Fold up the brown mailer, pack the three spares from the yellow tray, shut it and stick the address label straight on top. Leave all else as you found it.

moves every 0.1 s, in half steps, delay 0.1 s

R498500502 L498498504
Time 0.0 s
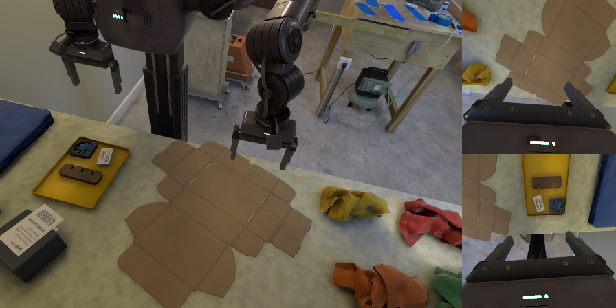C547 R420618413500600500401500516110e368499446 L530620358500600500401500515110e552526427

R498494502 L498492502
R498480504e500482498 L498478502e496482496
R498462504e502466498 L498462504e498464496
R500452504e500458498 L498452504e496456496
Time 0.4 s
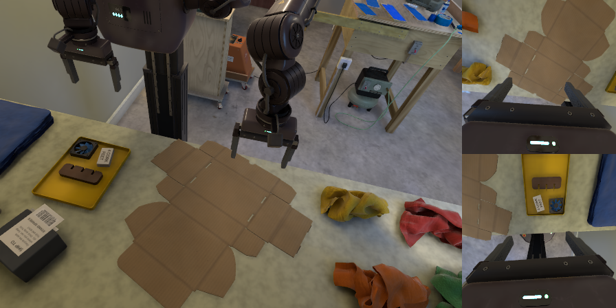C547 R419615413500600500401500516110e368497446 L530617358500600500401500515110e551524427

R500450504e500458502 L500450504e496456498
R498456502e502460500 L500452502e496458496
R498462502e502462496 L498458502e497460494
R498468502e505464490 L498468502e499464494
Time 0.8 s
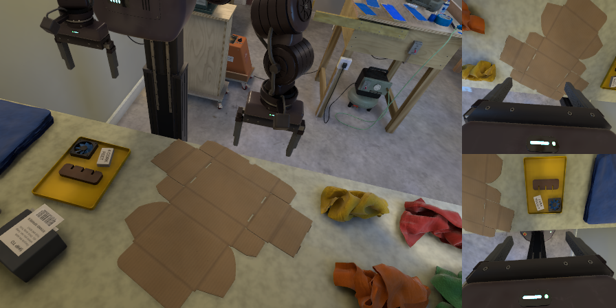C547 R419605413500600500401500516110e368487447 L530606358500600500401500515110e551515427

R498480502e507472487 L498480504e499472492
hold
hold
hold
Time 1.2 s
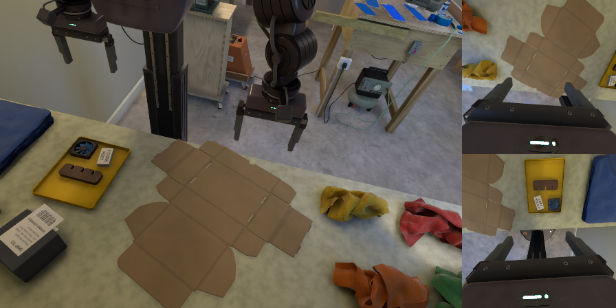C547 R419602413500600500401500516110e369482445 L530603359500600500401500515110e551509427

L498496502
hold
B500502499
B499507498
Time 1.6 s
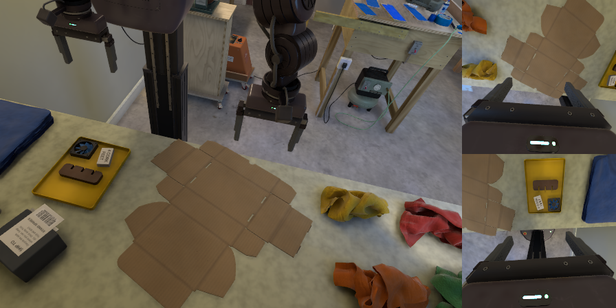C547 R419602413500600500401500516110e368482446 L530603358500600500401500515110e551509427

B498514496
B497522494
B497529492
B496535491
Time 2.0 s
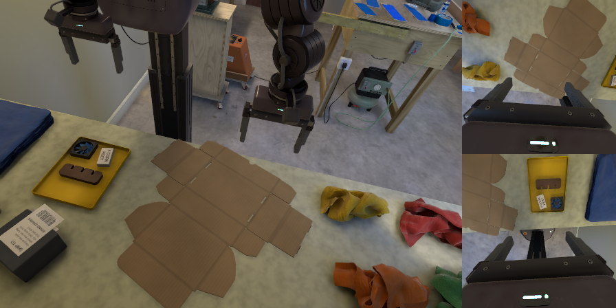C547 R425602413500600500401500517110e374482446 L534603357500600500401500517110e556509425

B495540489
B494545487
B494549486
B494552486
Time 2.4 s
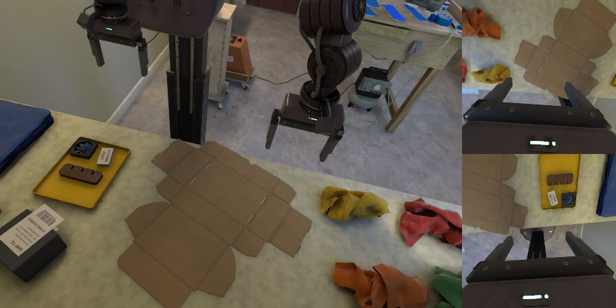C547 R442602413500600500402500521110e390482448 L549603353500600500402500520110e572509421

B494554485
B494556484
B494557484
B494556484
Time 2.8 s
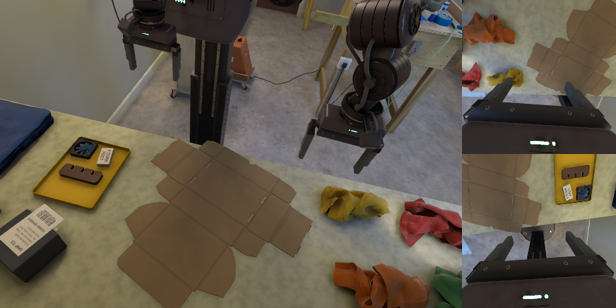C547 R463602412500600500403500525110e412482449 L567603347500600500403500525110e593509413

B494555485
B494553485
B494549486
B495545487
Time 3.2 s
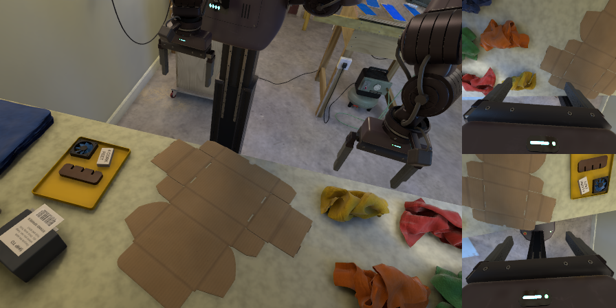C547 R484602410500600500405500530110e435482449 L585603340500600500404499530110e614509405

B495540489
B496535490
B496529492
B497523494
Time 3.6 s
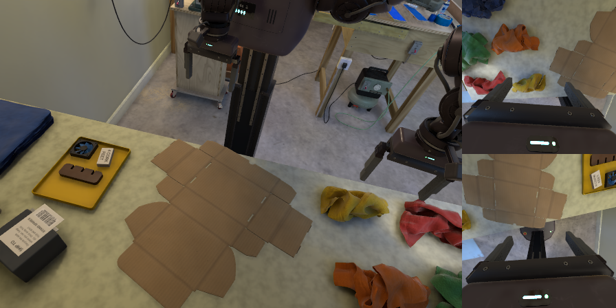C547 R498602408500600500406500533110e452482449 L597603334500600500405499533110e629509398

B498516496
B499508497
hold
hold
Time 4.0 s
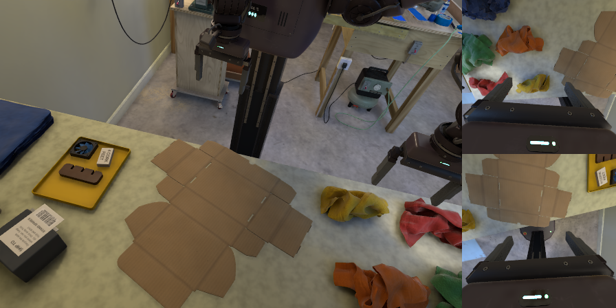C547 R504602407500600500406500534110e459482449 L602603332499600500406499534110e635509395

hold
hold
hold
hold
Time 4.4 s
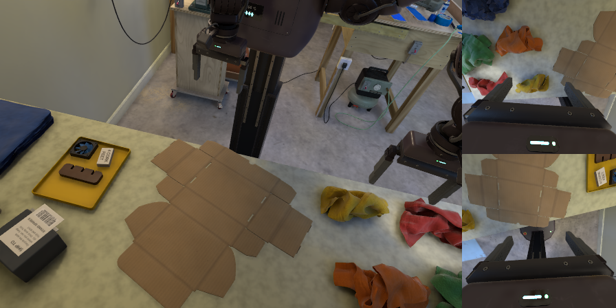C547 R502602407500600500406500534110e459482449 L600603332500600500406500534110e635509395

Le501508494
Le507520491
R494500503500502500460 L495498506500500500460e511524491
R492506501500520500460e480516480 L499506514500502500460e510516499
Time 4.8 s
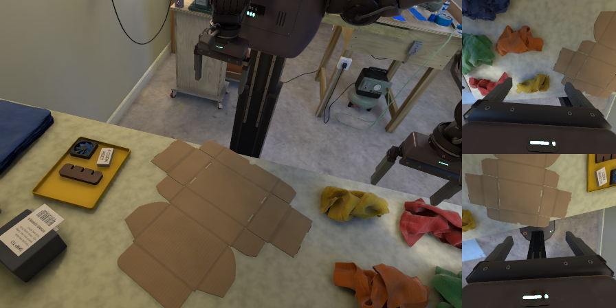C547 R503602407500600500406500534110e459482449 L601603332500600500406499534110e636511395

R488516497500548500460e452540458 L506518529500502500460e511506509
R481528492500576500500e450548453 L512532543500504500500e522510520
R473536490498598500500e465542459 L515540554
R473538490498608500460e475536466 L517544562500504500460
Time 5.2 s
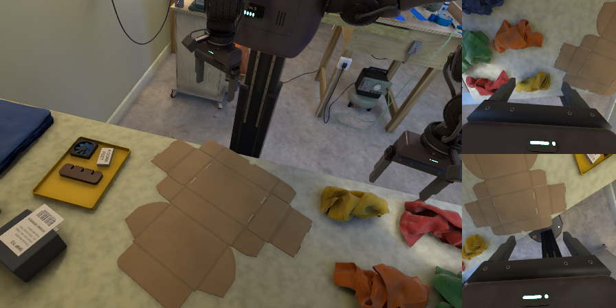C547 R500606405500600501430500571092e451488442 L603609339500600501407499536089e641514397

R473538490500612500460 L517546562500506500460e544552528
R473538490500612500460 L517546562500506500460e544566530
R471540487500612502460 L517546560500504498460
R471538487500610502460 L515544560500506498460
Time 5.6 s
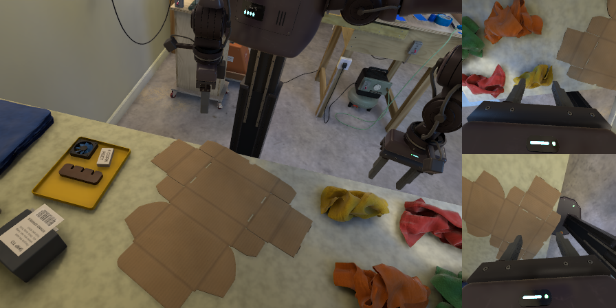C547 R494615403500600501507499600070e445497436 L607620352499600500408499540048e651526405

R473538490498608500460 L511544559500506500460
R473538490498608500460e460560480 L505548555500506500500
R471538489500610500465 L498556550500506500500
R471538487500610500500 L479558530500506500500
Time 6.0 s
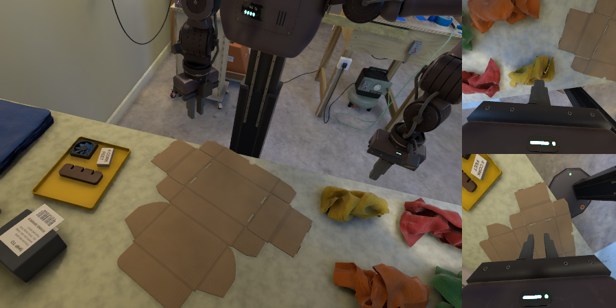C547 R488624400500600501579499561013e437508431 L609631363500600500410500544000e655530411

R473538488498610502500 L461556507500506500500
R479534488500596502500 L459544492500504500500
R483526490500574500500 L467526487e493632489
R486518497498558500500e492520499 L471514487500502500500e481582482
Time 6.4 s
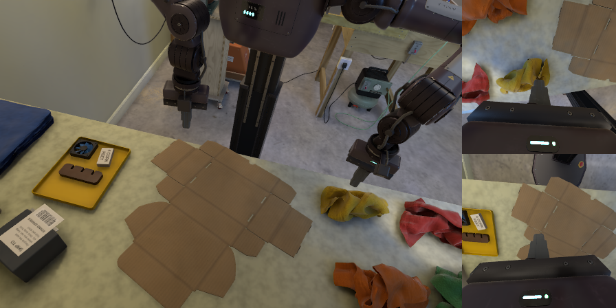C547 R483632396500600501599500490000e431519429 L601642364499600501412499547000e656549408

R484516501498554500500e494516497 L469510487e481546470
R482522496500562500500 L465512483e475528462
R481528492500578500500 L458518474498502500500e468526453
R477532488500590500500 L451520466498504500500e461528446
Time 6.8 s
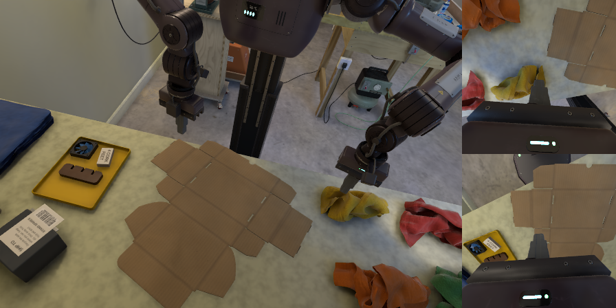C547 R479637395500600500584500445000e429523429 L594645360499600501412499548000e652561403

R475536488500602500500 L445522463500504500500e453532444
R473538488500608500500e480554504 L441522461e449530443
R473538490498610500500e475566510 L441524463500502500500e445526445
R471538491498612502500 L441524463498504500500e444526451
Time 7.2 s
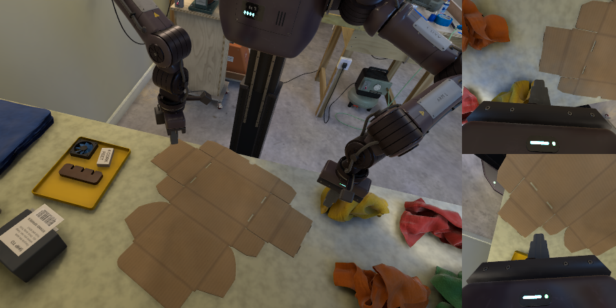C547 R474645392500600501520500402000e425533430 L582651351499600501414499550000e643567392

R471538489500612500500 L441524463498504500500
R473540488500612500500 L441524463
R475540488500612500500 L441524461500502500500
R475540488500612500500e498540504 L441524461500504500500e432506456
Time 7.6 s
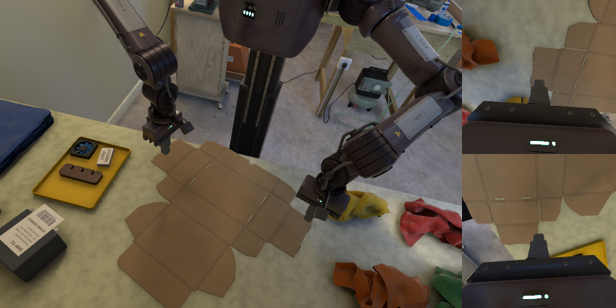C547 R468654389500600500439500421000e421545432 L568656342500600501415499552000e630573382

R475540490500610500500e500538504 L441526463e432490454
R477540490498610502500e500540504 L441524461498504500500e429486458
R479540490498612502500e502542504 L443526463e425488463
R481542492500606500500e504542504 L445530463498502500500e422498471
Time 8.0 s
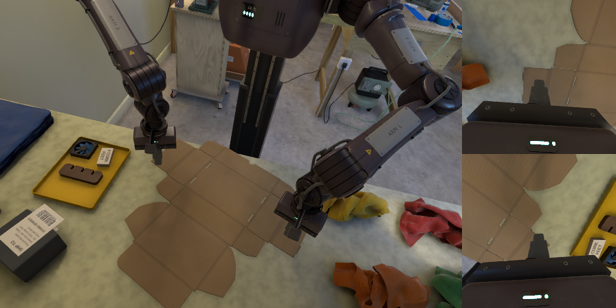C547 R462664386500600500400500493000e420554434 L555663333500600501416500555000e616573373

R484546495500590500500e506542503 L451540468e423512481
R492546497498568500500e510536497 L460548474500502502500
R498538498498540500500e510528497 L479548488
R502526500500518500500 L496540500
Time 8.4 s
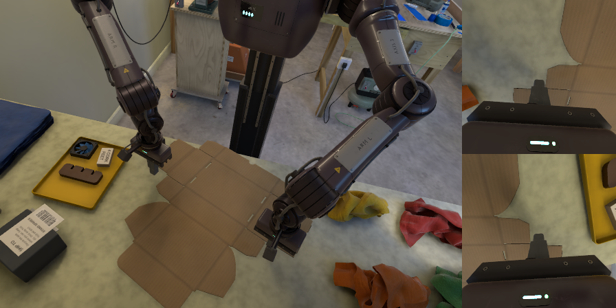C547 R459674385500600500415500552000e421563435 L545672326500600501417499556000e600574369

R504512502500506500500 L502522504498500500500
hold
hold
R498500502
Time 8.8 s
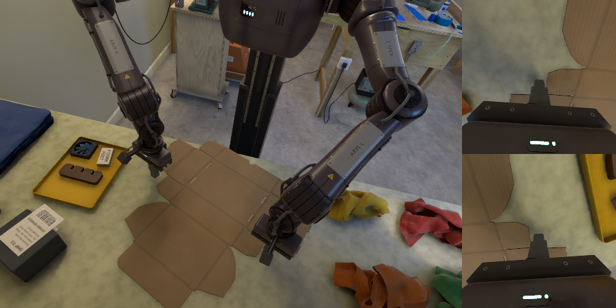C547 R459676385500600500417500556000e422566434 L545677327500600500417500556000e597577370

L500498502
hold
R500498504 L500496504
hold
R500496504
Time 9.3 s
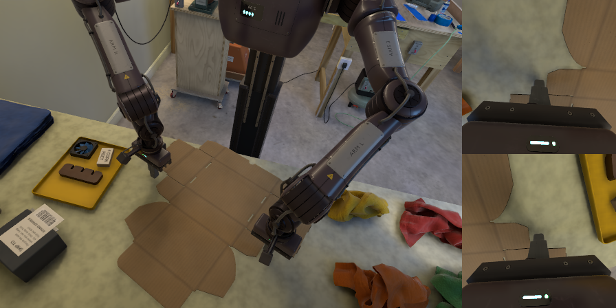C547 R459677385500600500417500556000e422566434 L545677327500600500417500556000e597577370

hold
hold
R502502500 L502500504
R504512498 L501512506
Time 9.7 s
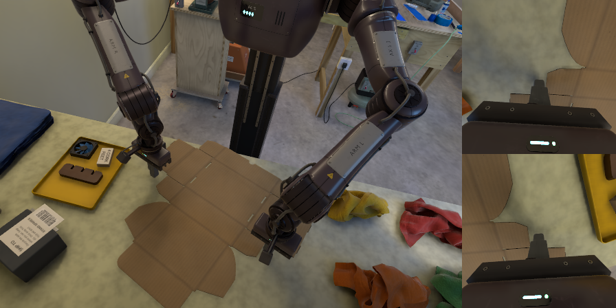C547 R459676385500600500417500556000e422565435 L545676327500600500417500556000e597577370

R506524499 L501522506
R504522500 L501522506
R502516502 L502516504
R502510502498500500500 L502510504
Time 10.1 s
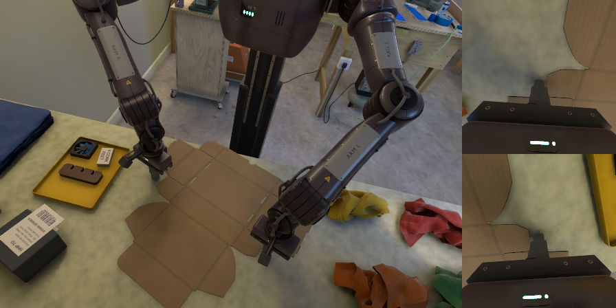C547 R460681384500600501417500556000e424568433 L545680327500600500417500556000e596578371

R502508502 L500508502
hold
hold
R506506501 L497504506
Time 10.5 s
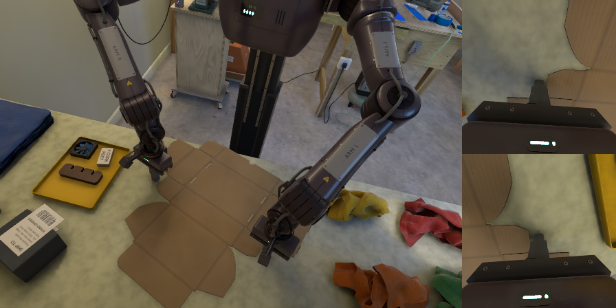C547 R460681384500600499417500556000e424568433 L545681327500600500417500556000e595579371

R512502497 L493502509
R519502494 L487500513
R521502492 L482500517
R517496493 L487496513
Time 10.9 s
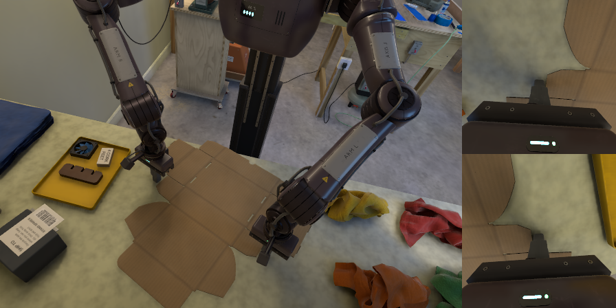C547 R461681383499600500417499556000e425569432 L544681328500600500417500556000e595579371

R512490495 L491490509
R512482495 L491482507
R512478495 L491478507
R509484489498496498500 L493484507502498502500
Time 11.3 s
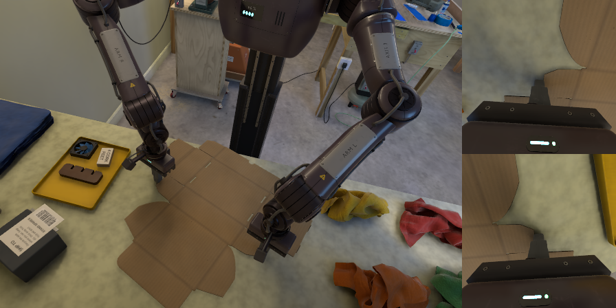C547 R462680383499600501417499556000e425568432 L543680329501600500417501556000e596579371

R506492482498494498500 L495494506502496502500
R501496470498492498500e514494481 L498498502502492504500
R498496460496490496500e518494475 L496498498502490504500
R496496453496490496500 L495498493502490502500
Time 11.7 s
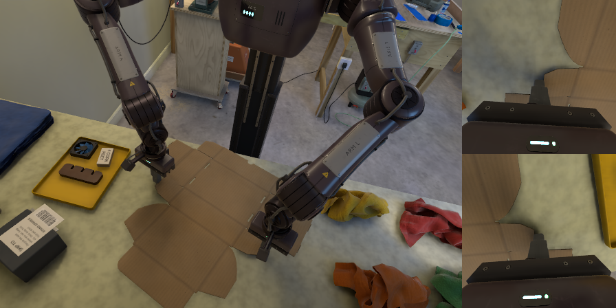C547 R461678380499600501415498553000e427567430 L544678329501600500415501553000e597578370

R492496451498490498500 L493498491500490502500
R491496447498488498500 L491498491500490502500
R491496445498488498500 L489496487502490502500
R491496445498490498500 L487496485502490504500
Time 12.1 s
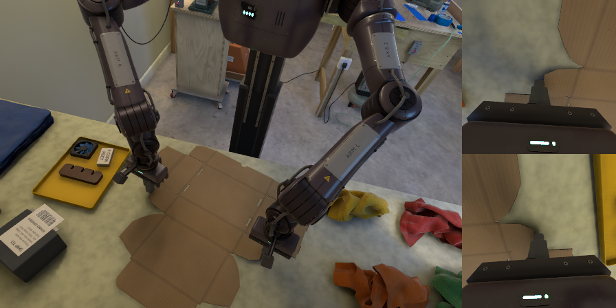C547 R458678370499600501411499546000e431567425 L544678326501600499411501546000e595578370

R489496443496490498500 L485498483502490504500
R489496441496488498500 L484498480500490502500
R489496443498488496500 L481496482500490502500
R492496453498490496500 L483494486500492502500
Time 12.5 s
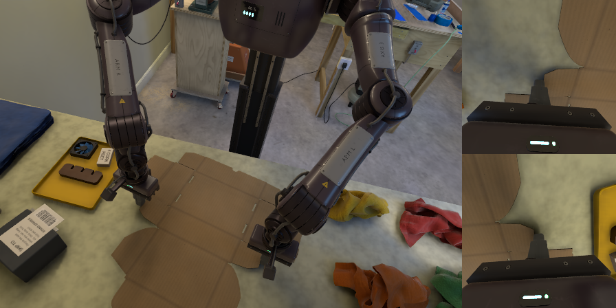C547 R453678358498600500408498539000e439567419 L543678321501600500408501538000e589578370

R499496466498494498500 L487494491
R506496482498496498500 L488496497500498504500
R508496495
L491496507
